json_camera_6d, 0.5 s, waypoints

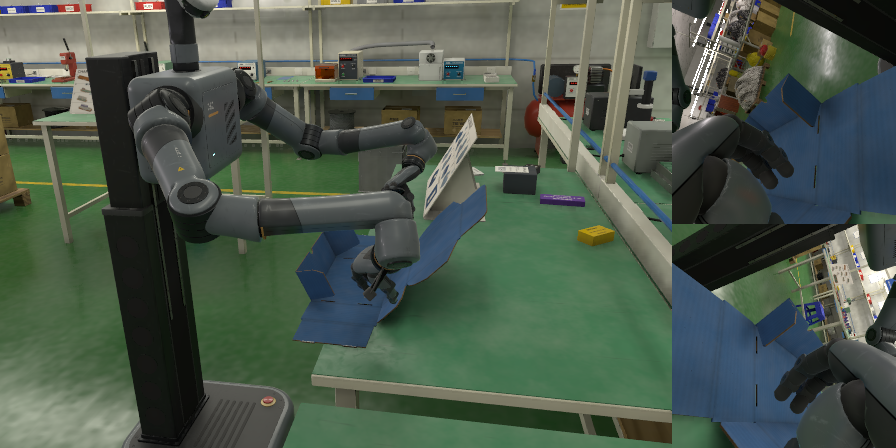R 91 136 1172, 34 65 68, -66 -35 67, 50, tips 17 14 123, 27 80 125, 6 80 124, -16 80 121. L 176 -24 1573, 15 98 -14, 88 -7 48, 50, tips 17 -14 124, 27 -80 125, 6 -80 125, -16 -80 121. Base. Camera 1413, -2 -94 -35
{"right": {"position": [0.091, 0.136, 1.172], "rotation": [-0.671, 0.675, -0.307, -0.658, -0.352, 0.666], "gripper": 0.050, "thumb": [0.017, 0.014, 0.123], "index": [0.027, 0.080, 0.125], "middle": [0.006, 0.080, 0.124], "ring": [-0.016, 0.080, 0.121]}, "left": {"position": [0.176, -0.024, 1.573], "rotation": [-0.459, 0.197, 0.866, 0.875, -0.069, 0.479], "gripper": 0.050, "thumb": [0.017, -0.014, 0.124], "index": [0.027, -0.080, 0.125], "middle": [0.006, -0.080, 0.125], "ring": [-0.016, -0.080, 0.121]}, "base": [0.000, 0.000, 0.000]}

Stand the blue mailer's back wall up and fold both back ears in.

{"right": {"position": [0.127, 0.175, 1.212], "rotation": [-0.600, 0.722, -0.344, -0.725, -0.309, 0.616], "gripper": 0.050, "thumb": [0.017, 0.014, 0.123], "index": [0.026, 0.080, 0.125], "middle": [0.006, 0.079, 0.124], "ring": [-0.015, 0.080, 0.121]}, "left": {"position": [0.210, 0.019, 1.555], "rotation": [-0.275, 0.245, 0.930, 0.954, -0.050, 0.295], "gripper": 0.050, "thumb": [0.017, -0.013, 0.124], "index": [0.026, -0.080, 0.125], "middle": [0.006, -0.080, 0.125], "ring": [-0.015, -0.081, 0.121]}, "base": [0.000, 0.000, 0.000]}
